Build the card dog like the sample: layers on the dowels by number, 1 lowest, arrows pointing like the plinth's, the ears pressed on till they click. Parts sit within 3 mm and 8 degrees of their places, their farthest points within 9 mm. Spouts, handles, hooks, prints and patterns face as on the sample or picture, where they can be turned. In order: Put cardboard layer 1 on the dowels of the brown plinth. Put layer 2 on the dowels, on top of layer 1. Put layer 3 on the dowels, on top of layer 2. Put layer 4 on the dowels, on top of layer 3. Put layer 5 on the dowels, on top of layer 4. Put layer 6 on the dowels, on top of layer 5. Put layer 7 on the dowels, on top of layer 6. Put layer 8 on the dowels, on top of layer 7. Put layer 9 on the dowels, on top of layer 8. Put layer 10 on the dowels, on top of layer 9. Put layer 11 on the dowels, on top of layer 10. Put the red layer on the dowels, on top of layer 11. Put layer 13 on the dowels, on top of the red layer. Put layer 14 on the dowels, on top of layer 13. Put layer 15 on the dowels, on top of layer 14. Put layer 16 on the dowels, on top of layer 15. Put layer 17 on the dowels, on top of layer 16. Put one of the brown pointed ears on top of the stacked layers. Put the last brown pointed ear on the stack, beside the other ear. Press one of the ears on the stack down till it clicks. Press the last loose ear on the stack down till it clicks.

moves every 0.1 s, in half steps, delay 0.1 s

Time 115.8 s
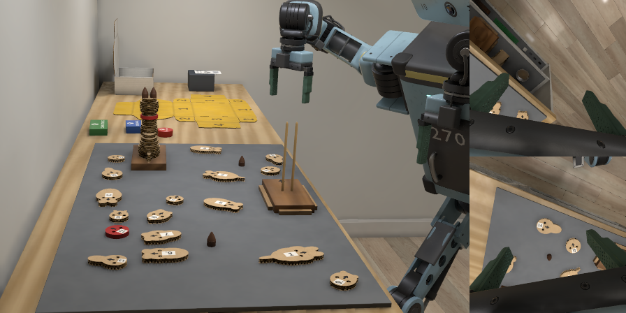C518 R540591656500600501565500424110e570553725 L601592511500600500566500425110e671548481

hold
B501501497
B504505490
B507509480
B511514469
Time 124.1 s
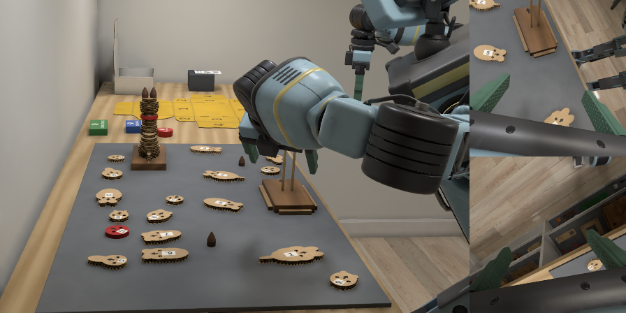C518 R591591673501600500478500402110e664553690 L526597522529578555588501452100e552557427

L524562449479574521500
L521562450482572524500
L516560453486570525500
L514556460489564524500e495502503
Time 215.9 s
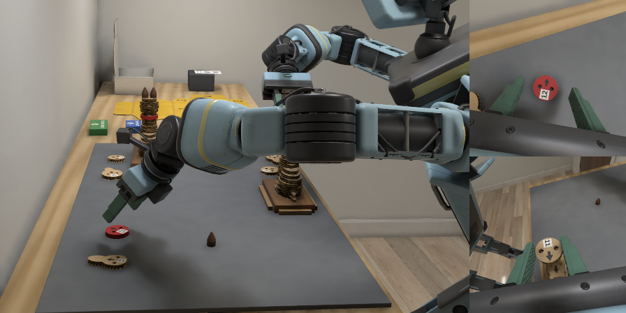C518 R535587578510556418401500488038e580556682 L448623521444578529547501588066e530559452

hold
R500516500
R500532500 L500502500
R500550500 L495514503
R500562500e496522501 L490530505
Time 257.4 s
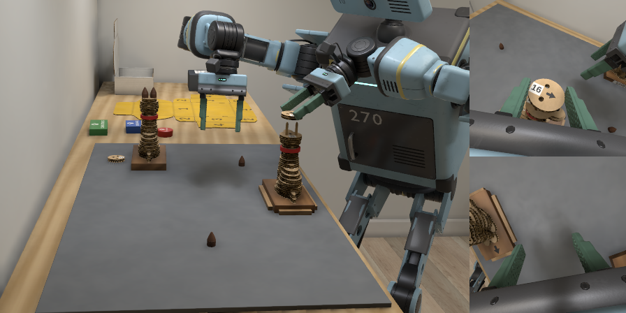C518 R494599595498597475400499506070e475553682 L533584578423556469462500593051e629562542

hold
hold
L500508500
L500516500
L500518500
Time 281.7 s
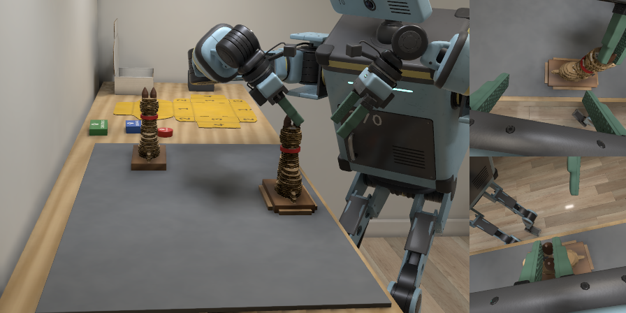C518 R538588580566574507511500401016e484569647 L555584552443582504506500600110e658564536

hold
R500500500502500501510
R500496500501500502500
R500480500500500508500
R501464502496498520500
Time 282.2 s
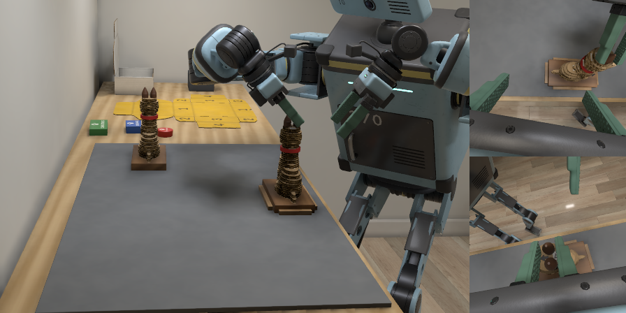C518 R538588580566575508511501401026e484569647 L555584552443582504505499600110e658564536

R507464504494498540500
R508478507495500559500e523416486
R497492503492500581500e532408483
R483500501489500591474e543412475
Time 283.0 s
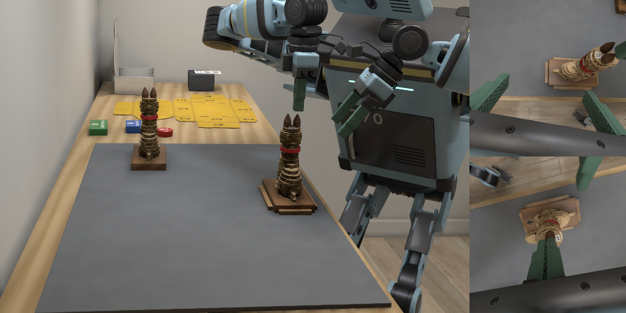C518 R537582581499600501511501401000e494544641 L556584552443582504506499600110e658563536

R500508500
R502516501
R500524500
R500528500
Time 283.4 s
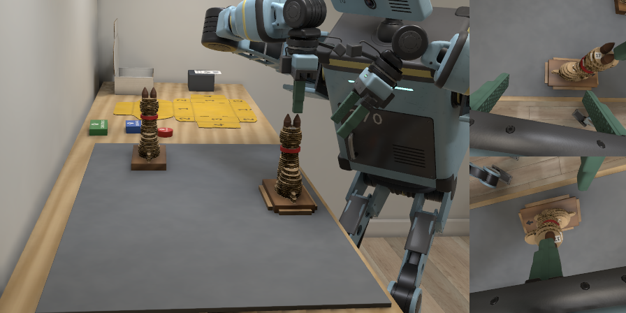C518 R537583581500600500511501401000e493545641 L555584552443582504506500600110e658563536

R500538500
R498544499
R498546499
hold
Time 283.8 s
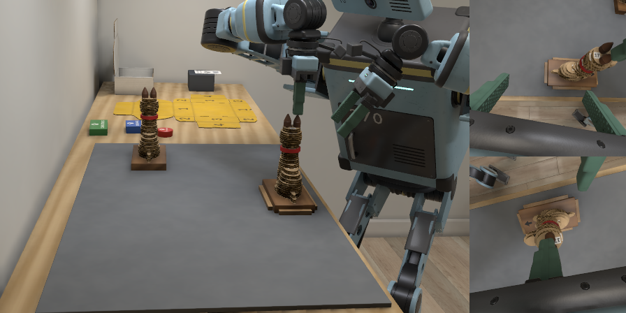C518 R537584581499600498511498401000e492546642 L556584553443582503506500600110e658563536

L497502497
hold
R498542499
R498524499
R498506499
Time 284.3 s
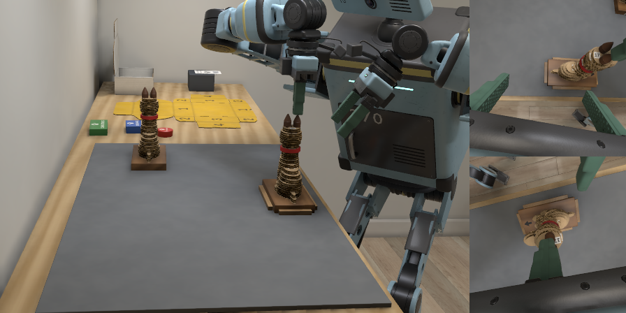C518 R537584581499600498511498401000e492546642 L556584553443582503505500600110e658563536

R494494498
R488486498
R477486499
R470496497
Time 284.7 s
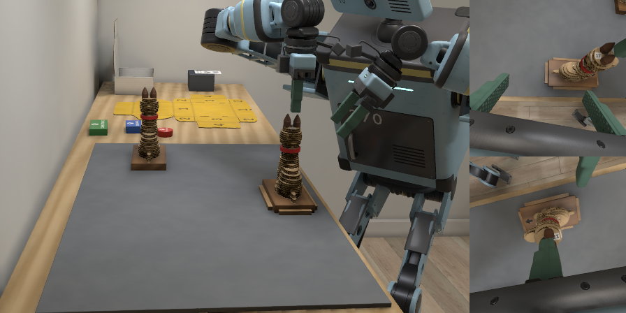C518 R535582580500600500512500401000e493545641 L555584552443582504505499600110e658563536

R476508497
R490518499
R500524500
R502526501
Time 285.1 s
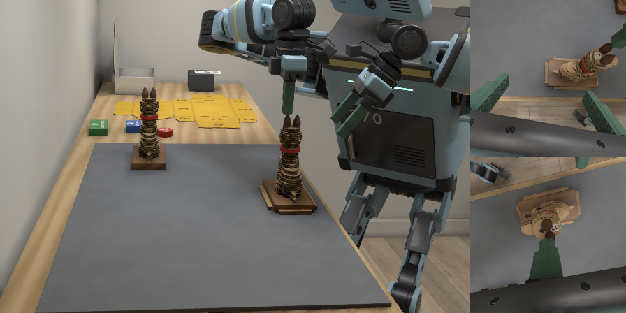C518 R531584580500600500511500401000e491547643 L555584552443582504506500600110e658563536

R500538500
R498544499
R498546499
hold
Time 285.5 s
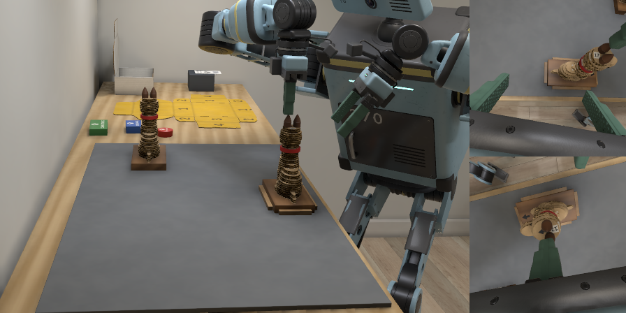C518 R532584580500600498511498401000e491547643 L556584553443582503506500600110e658563536

hold
R498522499e501502498
R498502499e505492497
R498494499
R500490500500500500530
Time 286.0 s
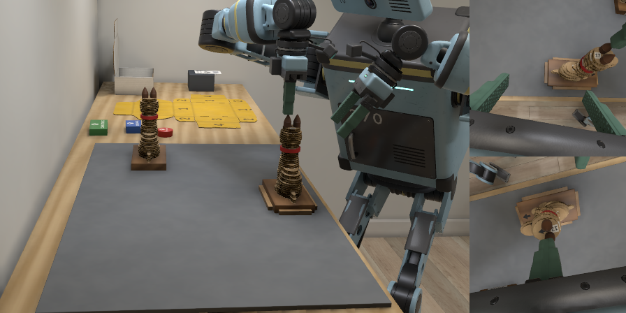C518 R531584580500600500511500401000e491546643 L555585552443582504505499600110e658563536

R501490498
R500498494
R500512494
R499522498
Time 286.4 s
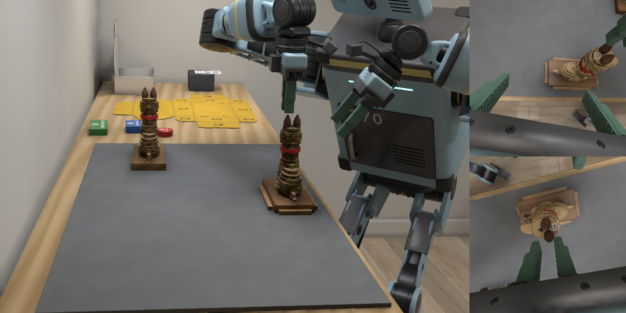C518 R531582580500600500511500401028e492546643 L555584552443582503505500600110e658563536

R498528499
R500528500
R500520500
R500512500
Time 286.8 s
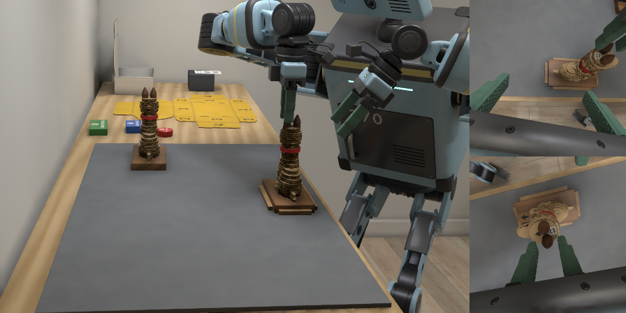C518 R531588579500600500512500401030e491549643 L555584552443582504506500600110e658563536

hold
hold
R500500500500500500482
hold
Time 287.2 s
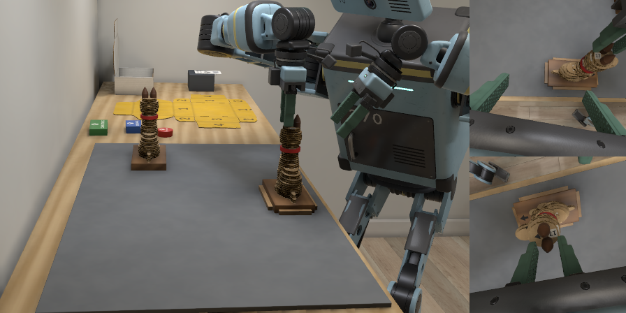C518 R531589579500600500511500401030e491549643 L555584552443582504506500600110e658563536

hold
hold
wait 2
R500496500
R500492500
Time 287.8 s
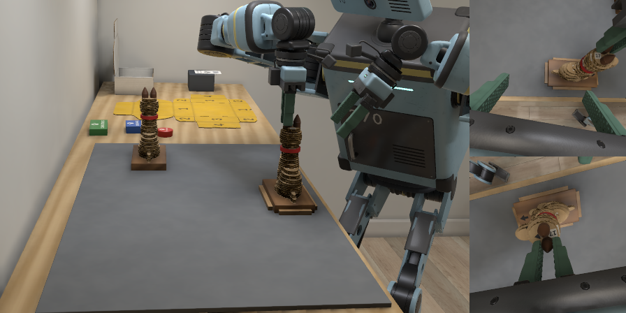C518 R531589579500600500511500401016e491549643 L555584552443582504506500600110e658563536

hold
hold
hold
R500502500
R500506500
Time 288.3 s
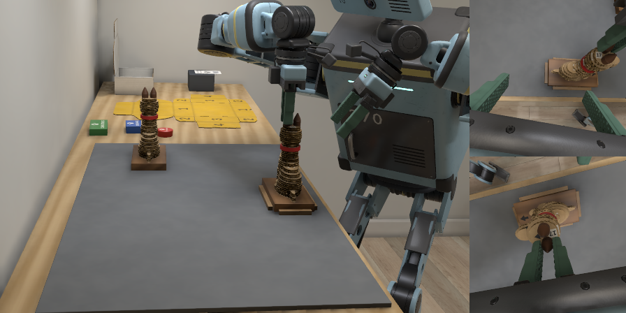C518 R531589579500600500511500401016e491549643 L555584552443582504506499600110e658563536

hold
R500500500500500500514
hold
hold
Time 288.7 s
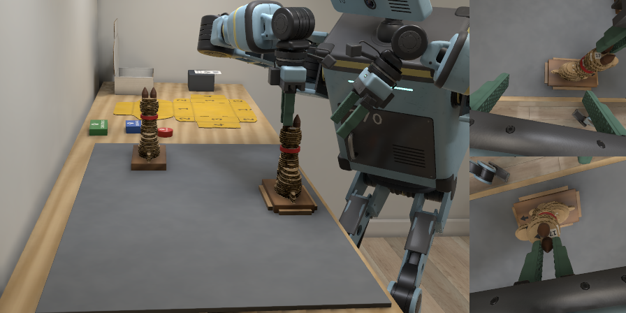C518 R531589579500600500511500401020e491549643 L555584552443582504506500600110e658563536

hold
R502500501
R510500501
R522500503
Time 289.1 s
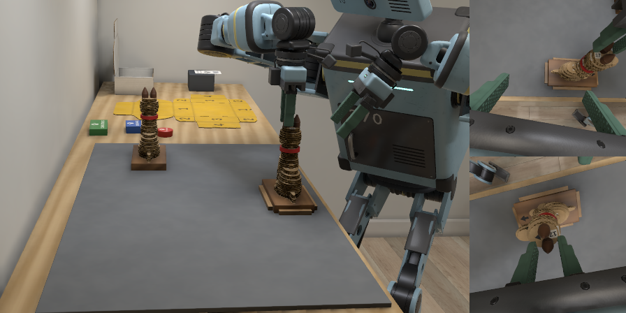C518 R531589579500600500511500401030e491549642 L555584552443582504506500600110e658563536

R528500504
R528500504
R518500501
hold
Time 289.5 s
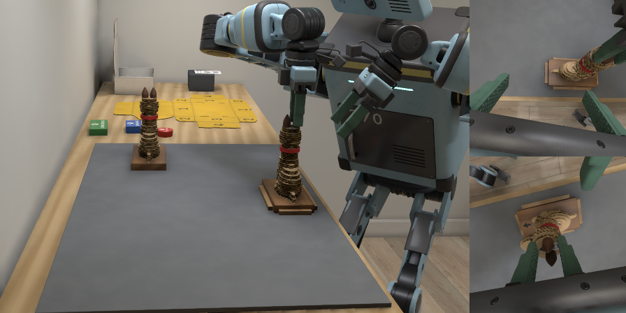C518 R537589580500600500512500401030e492549641 L555584552443582504505500600110e658563536

hold
R500500500500500500482
hold
hold
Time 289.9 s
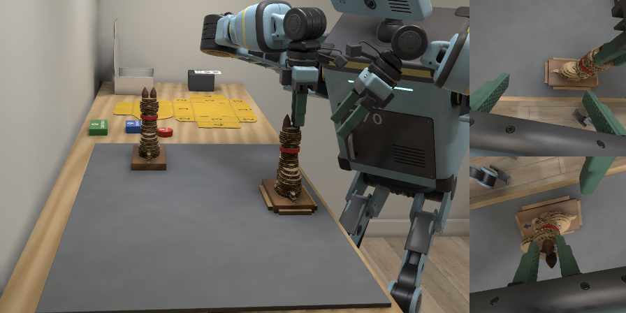C518 R537589580500600500511500401019e492549640 L555584552443582504506500600110e658563536

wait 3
R500496500
R500494500
R500494500
hold
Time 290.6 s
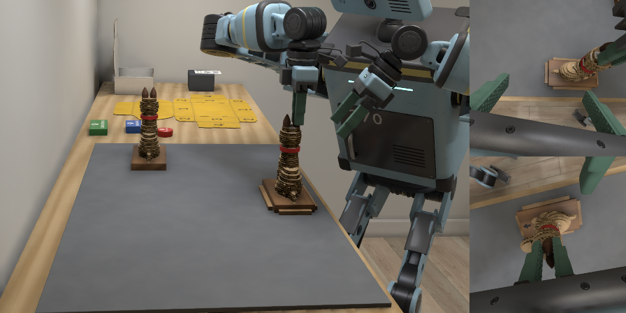C518 R537589580500600500512500401016e493549640 L555584552443582504506499600110e658563536

hold
R500500500
R500504500
hold
R500502500500500500514
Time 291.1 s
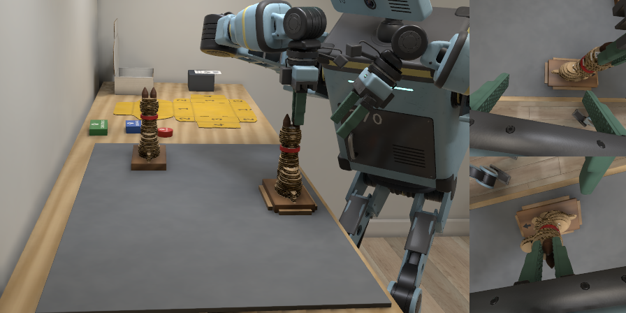C518 R537589580500600500512500401016e492549640 L555584552443582504506499600110e658563536

hold
hold
hold
R500498500
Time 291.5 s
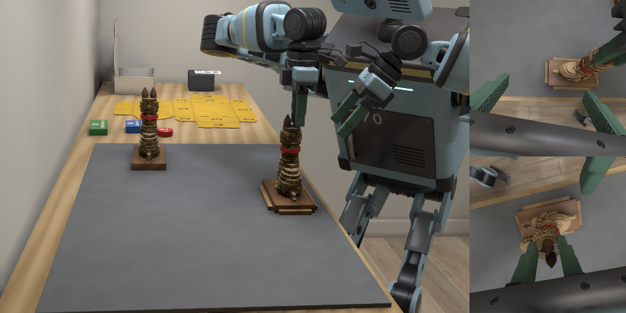C518 R537589580500600500512500401030e492549640 L555584552443582504506499600110e658563536

R498486501
R494472500501502496500
R475468499501512484500
R453472496502522471540e473510536
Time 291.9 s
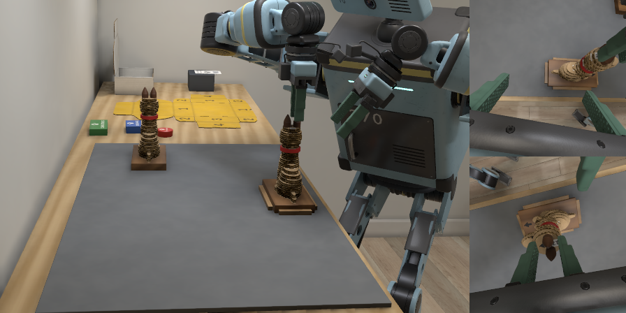C518 R536585580502600501510500401030e493548641 L555584552443582504506499600110e658563536

R430482496500530458540e460526549
R417490492497536449540e455538560
R411496492493540446540e454550561 Le500494500
R408500493491540447540e460554565
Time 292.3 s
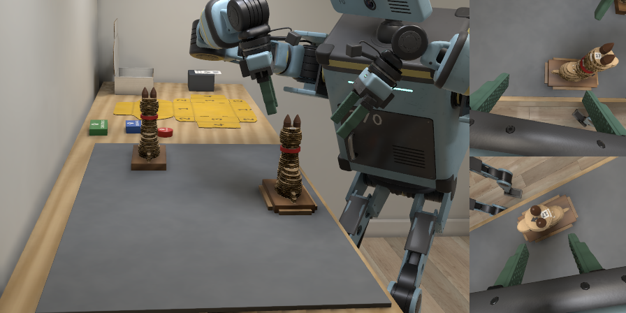C518 R521582578534594495486500401067e485553650 L555585552443582504506499600110e658564536

R408500493486538448536
R408504493481538451500
R411500492478538454500
R418500494479534458500
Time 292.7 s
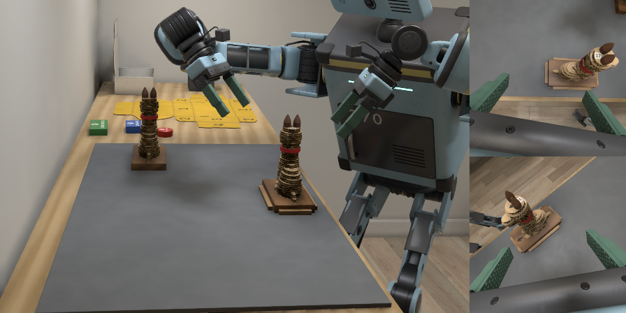C518 R501582577562573471458500409110e477564664 L555585552443582504505499600110e658563536

R437502496485522473500
R457502496493512488500
R482500497
R496500499498502499500
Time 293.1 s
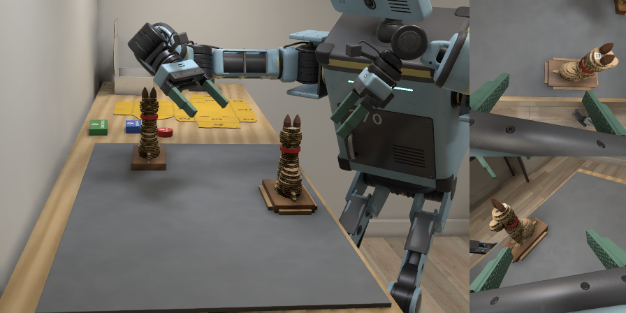C518 R488582576568558455445501417110e475571671 L555584552443582504505500600110e658563536

hold
hold
hold
R500500500
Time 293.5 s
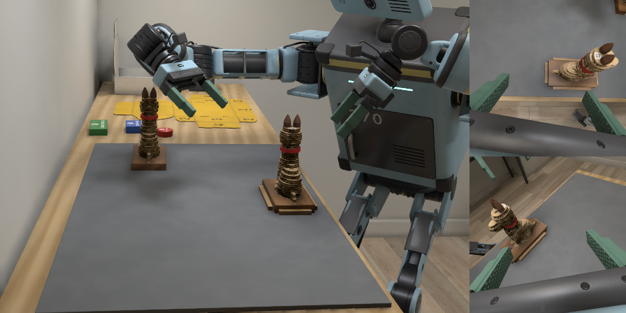C518 R488582576568557454444500417110e475572671 L555584552443582504506500600110e658563536

hold
hold
hold
hold
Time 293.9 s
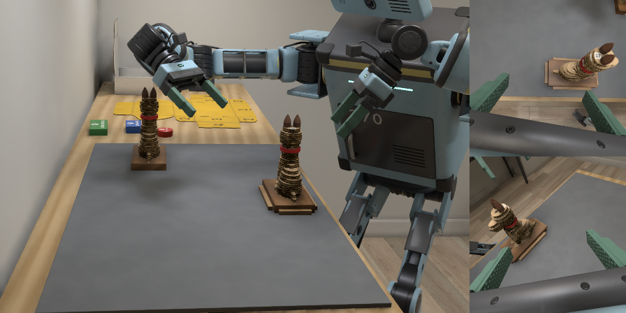C518 R488582576568557455444500417110e475572671 L555584552443582504506500600110e658563536

hold
hold
hold
hold
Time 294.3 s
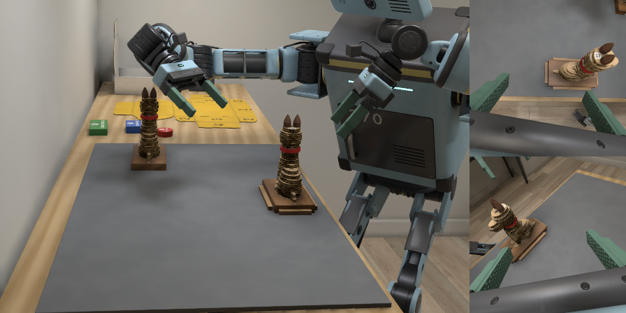C518 R488582576568557455444500417110e475572671 L555584552443582504506500600110e658563536

done
